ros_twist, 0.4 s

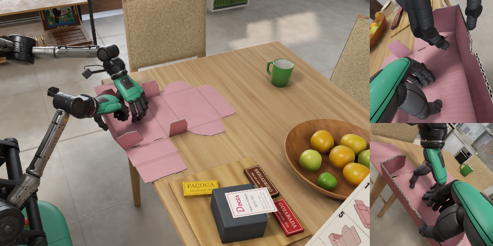R 452 -38 827, 22 11 -97, 86 46 24, 38, tips 15 17 125, 21 70 125, 4 69 125, -12 70 122, -28 72 109. L 532 30 772, 1 -1 -100, -34 94 -1, 38, tips 15 -22 124, 21 -74 125, 4 -75 125, -12 -76 122, -28 -78 109. Base. Camera 254 -929 1591, 35 67 -65, 90 -43 3

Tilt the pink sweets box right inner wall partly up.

right_twist: {linear: {x: -0.109, y: -0.060, z: -0.002}, angular: {x: 0.01, y: 0.01, z: 0.73}}
right_gripper: {position: 0.032}
right_thumb: {thumb_x: 0.001, thumb_y: 0.014, thumb_z: -0.003}
right_index: {index_x: 0.000, index_y: -0.003, index_z: 0.000}
right_middle: {middle_x: 0.000, middle_y: 0.000, middle_z: 0.000}
right_ring: {ring_x: 0.000, ring_y: 0.000, ring_z: 0.000}
right_little: {little_x: 0.000, little_y: 0.000, little_z: 0.000}
left_twist: {linear: {x: 0.000, y: 0.000, z: 0.000}, angular: {x: 0.00, y: 0.00, z: 0.00}}
left_gripper: {position: 0.041}
left_thumb: {thumb_x: 0.000, thumb_y: 0.000, thumb_z: 0.000}
left_index: {index_x: 0.000, index_y: 0.000, index_z: 0.000}
left_middle: {middle_x: 0.000, middle_y: 0.000, middle_z: 0.000}
left_ring: {ring_x: 0.000, ring_y: 0.000, ring_z: 0.000}
left_little: {little_x: 0.000, little_y: 0.000, little_z: 0.000}
cmd_vel: {linear: {x: 0.000, y: 0.000}, angular: {z: 0.000}}
